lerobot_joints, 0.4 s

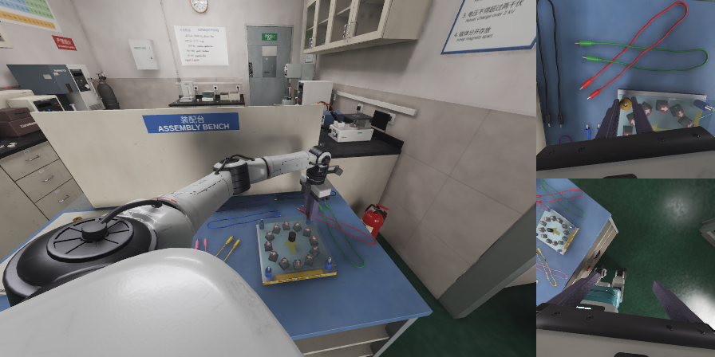R joints 150 32 -101 85 -39 115 -120, 336 -163 525, 0 0 -100, 0 -100 0, 128. L joints 71 43 -69 55 -106 88 -6, 579 407 65, 0 0 -100, -27 -96 0, 26. Torso joints 404. Base. Head 54 32. Camera 123 73 575, 50 68 -53, 81 -59 0
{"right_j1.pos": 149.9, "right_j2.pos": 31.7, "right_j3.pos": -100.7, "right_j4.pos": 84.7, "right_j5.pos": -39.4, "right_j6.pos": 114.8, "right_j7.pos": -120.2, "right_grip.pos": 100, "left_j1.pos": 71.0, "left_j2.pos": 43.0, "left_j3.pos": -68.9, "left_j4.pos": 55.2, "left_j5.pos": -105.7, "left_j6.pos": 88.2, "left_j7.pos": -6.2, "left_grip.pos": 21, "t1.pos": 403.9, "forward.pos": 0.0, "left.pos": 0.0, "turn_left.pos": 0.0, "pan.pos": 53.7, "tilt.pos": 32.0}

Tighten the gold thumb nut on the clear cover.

{"right_j1.pos": 150.0, "right_j2.pos": 31.7, "right_j3.pos": -100.7, "right_j4.pos": 84.8, "right_j5.pos": -39.4, "right_j6.pos": 114.8, "right_j7.pos": -120.2, "right_grip.pos": 100, "left_j1.pos": 72.3, "left_j2.pos": 43.5, "left_j3.pos": -72.0, "left_j4.pos": 55.6, "left_j5.pos": -103.8, "left_j6.pos": 87.2, "left_j7.pos": -60.0, "left_grip.pos": 0, "t1.pos": 403.9, "forward.pos": 0.0, "left.pos": 0.0, "turn_left.pos": 0.0, "pan.pos": 53.7, "tilt.pos": 32.0}
